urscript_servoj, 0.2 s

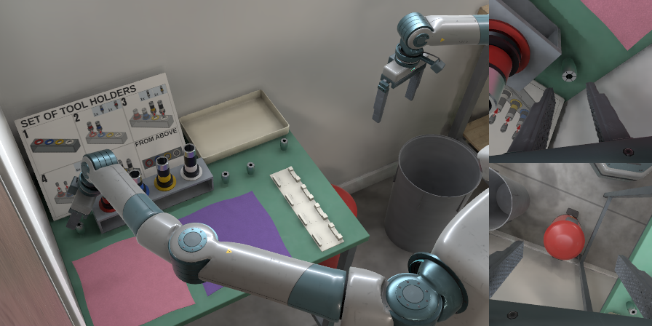R joints 104 54 -88 115 -77 98 -117, 526 -283 209, 0 0 -100, 0 100 0, 128. L joints 87 36 -88 37 -110 69 -134, 861 565 73, 33 28 -90, -66 76 0, 44. Torso joints 670. Base. Camera -102 800 1366, 49 -42 -77, -64 -77 1
servoj([1.8174, 0.9360, -1.5414, 2.0158, -1.3407, 1.7108, -2.0430]) # right
rq_move(0) # right
servoj([1.5105, 0.6328, -1.5406, 0.6544, -1.9140, 1.1974, -2.3377]) # left
rq_move(168) # left
set_torso([0.670])
set_base([0.000, 0.000, 0.0000])

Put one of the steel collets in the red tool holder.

servoj([1.4813, 0.6287, -1.5441, 0.6485, -1.9193, 1.1686, -2.3289]) # left
